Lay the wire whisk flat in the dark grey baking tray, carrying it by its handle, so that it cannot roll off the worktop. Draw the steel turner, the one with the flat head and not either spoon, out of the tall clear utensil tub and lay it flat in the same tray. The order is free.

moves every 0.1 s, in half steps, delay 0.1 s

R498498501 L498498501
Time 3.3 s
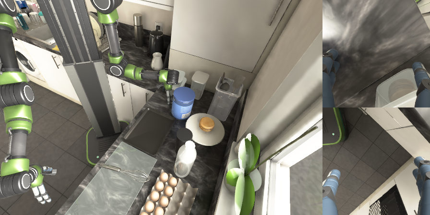C548 R376710314500600500530500405126t500425646i512574647m488574647e357623375 L520710470500600500470500595126t500575645i512426647m488426647e441651472

E500490
E500468
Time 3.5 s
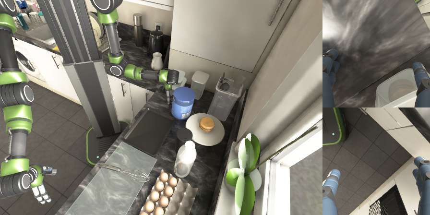C548 R376710314500600500530500405126t500425646i512574647m488574647e357623375 L520710470500600500470500595126t500575645i512426647m488426647e441651472

R498498504 E500445
E500437
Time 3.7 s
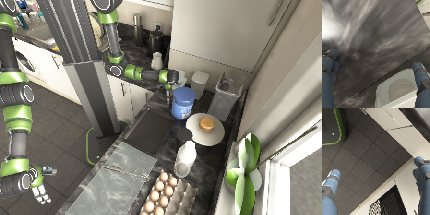C548 R376710314500600500530500405126t500425646i512574647m488574647e357623374 L520710470500600500470500595126t500575645i512426647m488426647e441651472

E500451
hold
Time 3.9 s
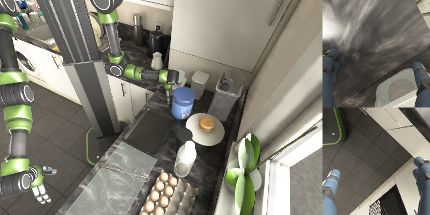C548 R376710315500600500530500405126t500425646i512574647m488574647e357623375 L520710470500600500470500595126t500575645i512426647m488426647e441651472

hold
hold
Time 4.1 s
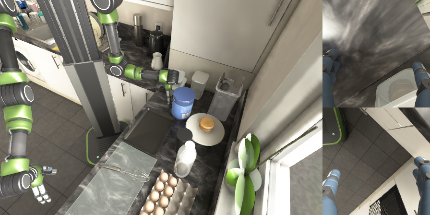C548 R376710315500600500530500405126t500425646i512574647m488574647e357623375 L520710470500600500470500595126t500575645i512426647m488426647e441651472

hold
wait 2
L492480499496504495500t500497500i500503500m500503500
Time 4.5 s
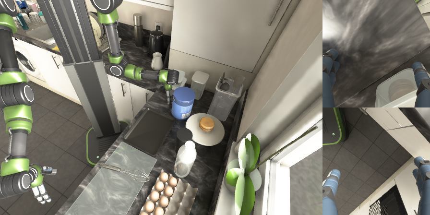C548 R376710315500600500530500405126t500425646i512574647m488574647e357623375 L520710470500600500470500595126t500575645i512426647m488426647e441651472

L484456495493508491500t500489500i500511500m500511500
L473424491489512486500t500488500i500512500m500512500
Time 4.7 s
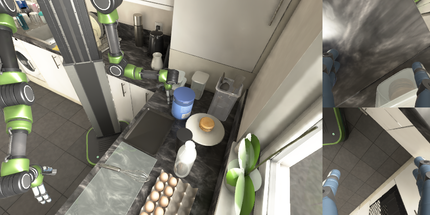C548 R376710315500600500530500405126t500425646i512574647m488574647e357623375 L519707470502600498472502596124t500571646i512430647m488430647e439651472

L467398487485516481500t500489500i500511500m500511500
L469380486484520477500t500489500i500511500m500511500
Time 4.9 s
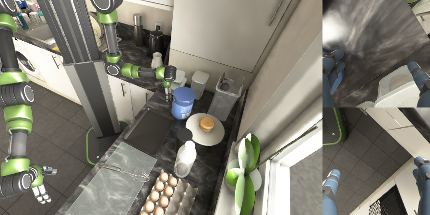C548 R376710315500600500530500405126t500425646i512574647m488574647e357623375 L517700468507600495476507597108t500563646i512438647m488438647e433650473

L476370486482522473500t500489500i500511500m500511500
L493366488481524472500t500489500i500511500m500511500
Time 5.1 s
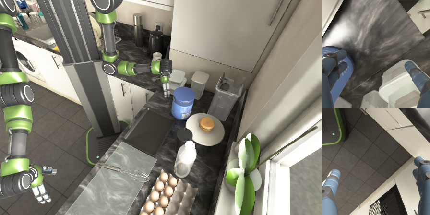C548 R376710315500600500530500405126t500425646i512574647m488574647e357623375 L515689467514598489483513598095t500557646i512445647m488445647e428649475

L513368490481524469500t500489500i500511500m500511500
L542376493483524468500t500489500i500511500m500511500
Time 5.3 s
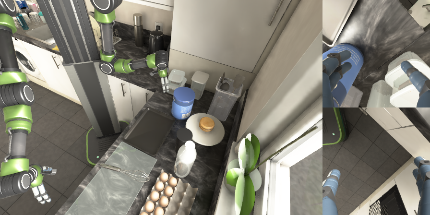C548 R376710315500600500530500405126t500425646i512574647m488574647e357623375 L516678466521596483491520598083t500550646i512451647m488451647e426649475

L568388496484522469500t500489500i500511500m500511500
L590404496485520471500t500489500i500511500m500511500
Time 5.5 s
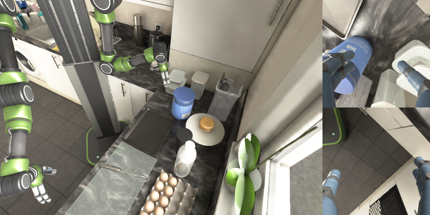C548 R376710315500600500530500405126t500425646i512574647m488574647e357623375 L519670465527594478497524597073t500545646i512456647m488456647e426649474

L604416498488520471500t500488500i500512500m500512500
L614426497488518471500t500496499i500503499m500503499
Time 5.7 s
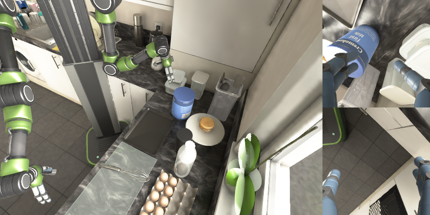C548 R376710315500600500530500405126t500425646i512574647m488574647e357623375 L527662464533590472505528596060t500539646i512462647m488462647e432650473

L618434495489518473500t500487497i500510498m500510498
L620438495489516473500t500497499i500503499m500503499
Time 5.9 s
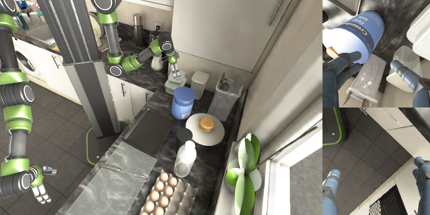C548 R376710314500600500530500405126t500425646i512574647m488574647e357623375 L537656464538587468513530595052t500535645i512466646m488466646e439651472

L620442495490516475500t500489498i500509499m500509499
L623442496490516475500t500503501i500499501m500499501
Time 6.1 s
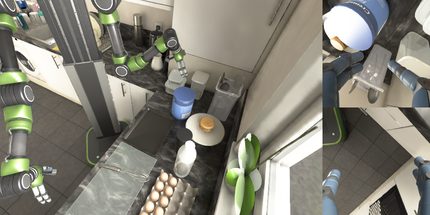C548 R376710315500600500530500405126t500425646i512574647m488574647e357623375 L547651463543583463519531593043t500529644i512470646m488470646e448650471

L623444496490516475500
L625446495490516475500i500497501m500497501
